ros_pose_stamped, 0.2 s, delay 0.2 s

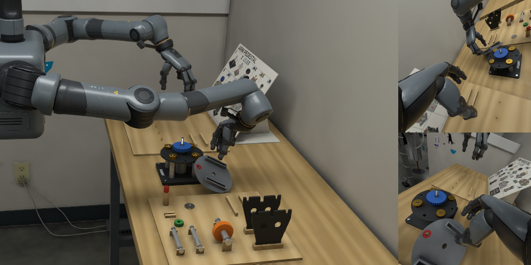R 648 -62 962, -31 -1 -95, 2 100 -1, 48, tips 17 15 123, 26 79 125, 6 79 124, -13 41 67. L 557 206 1074, -1 0 -100, -78 63 1, 75, tips 17 -1 123, 28 -92 125, 6 -92 124, -13 -40 67. Base. Camera 171 -1664 1723, 23 89 -39, 97 -22 6
right_pose: {position: {x: 0.6482, y: -0.0616, z: 0.9620}, orientation: {x: -0.011, y: -0.988, z: 0.005, w: 0.155}}
right_gripper: {position: 0.0480}
right_thumb: {thumb_x: 0.0169, thumb_y: 0.0145, thumb_z: 0.1234}
right_index: {index_x: 0.0265, index_y: 0.0790, index_z: 0.1249}
right_middle: {middle_x: 0.0056, middle_y: 0.0791, middle_z: 0.1243}
right_ring: {ring_x: -0.0131, ring_y: 0.0406, ring_z: 0.0666}
left_pose: {position: {x: 0.5571, y: 0.2057, z: 1.0737}, orientation: {x: 0.431, y: -0.903, z: -0.002, w: 0.002}}
left_gripper: {position: 0.0751}
left_thumb: {thumb_x: 0.0165, thumb_y: -0.0008, thumb_z: 0.1233}
left_index: {index_x: 0.0277, index_y: -0.0924, index_z: 0.1247}
left_middle: {middle_x: 0.0056, middle_y: -0.0923, middle_z: 0.1244}
left_ring: {ring_x: -0.0131, ring_y: -0.0402, ring_z: 0.0666}
base: {forward: 0.0000, left: 0.0000, turn_left: 0.000}

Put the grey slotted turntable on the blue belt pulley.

right_pose: {position: {x: 0.6472, y: -0.0613, z: 0.9577}, orientation: {x: -0.011, y: -0.988, z: 0.005, w: 0.154}}
right_gripper: {position: 0.0428}
right_thumb: {thumb_x: 0.0169, thumb_y: 0.0205, thumb_z: 0.1234}
right_index: {index_x: 0.0265, index_y: 0.0760, index_z: 0.1249}
right_middle: {middle_x: 0.0056, middle_y: 0.0771, middle_z: 0.1243}
right_ring: {ring_x: -0.0131, ring_y: 0.0406, ring_z: 0.0656}
left_pose: {position: {x: 0.5572, y: 0.2060, z: 1.0739}, orientation: {x: 0.431, y: -0.903, z: -0.002, w: 0.002}}
left_gripper: {position: 0.0758}
left_thumb: {thumb_x: 0.0166, thumb_y: -0.0008, thumb_z: 0.1233}
left_index: {index_x: 0.0274, index_y: -0.0926, index_z: 0.1247}
left_middle: {middle_x: 0.0056, middle_y: -0.0925, middle_z: 0.1244}
left_ring: {ring_x: -0.0132, ring_y: -0.0402, ring_z: 0.0667}
